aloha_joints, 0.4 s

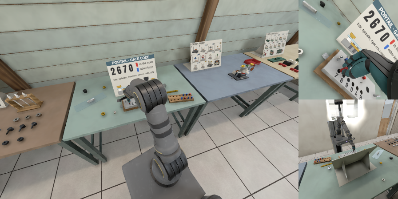R joints -2 27 -3 107 -28 11 37, 564 -14 77, 0 0 -100, 98 -21 0, 5, tips 12 30 104, 20 47 106, 6 49 105. Torso joints 517. Base. Camera 9 120 688, 59 -33 -74, -49 -87 0
[-0.036, 0.473, -0.057, 1.859, -0.489, 0.198, 0.652, 0.06, 0.012, 0.030, 0.104, 0.020, 0.047, 0.106, 0.006, 0.049, 0.105, 0.517, 0.000, 0.000, 0.000]

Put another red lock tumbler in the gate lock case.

[-0.084, 0.523, -0.109, 1.857, -0.504, 0.150, 0.690, 0.00, 0.013, 0.035, 0.103, 0.020, 0.044, 0.105, 0.006, 0.047, 0.104, 0.517, 0.000, 0.000, 0.000]
